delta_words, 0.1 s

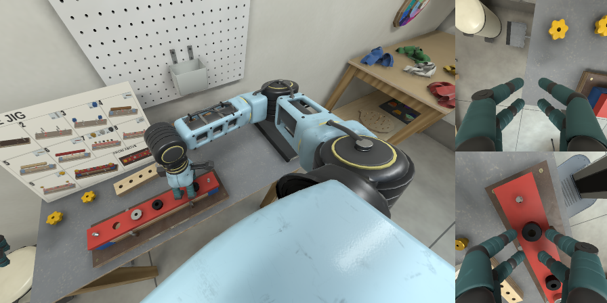R -125 483 201, 0 100 0, 14 0 -99, 40, tips 19 -28 131, 19 28 131, -19 18 129, -19 -17 129. L -548 456 3, 0 100 0, 80 0 61, 20, tips 19 18 131, 19 -18 131, -19 -18 131, -19 18 131. Base. Camera 577, 0 82 57, 100 0 0

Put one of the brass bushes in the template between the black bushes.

R left 4 up 18 away 26 cw 5 close 1t500500500i500499500m500508502r500491502 L right 0 open 1t500500500i500499500m500500500r500500500 B500500500
